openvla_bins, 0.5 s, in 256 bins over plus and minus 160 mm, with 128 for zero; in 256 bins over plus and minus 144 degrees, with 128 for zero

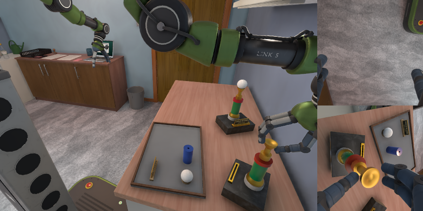R 308 102 436, -43 65 63, -79 -61 10, 35, tips 0 -26 145, 12 25 146, -12 26 146. L -420 -313 1177, 2 87 50, -44 46 -77, 126, tips 0 75 145, 12 -74 147, -12 -74 147. Base. Camera 535, -2 -86 -50

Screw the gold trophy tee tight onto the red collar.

128 128 128 128 136 133 40 128 132 128 128 125 128 128 125 128 128 128 128 128 128 128 255 128 128 128 128 128 128 128 128 128 128 128 128
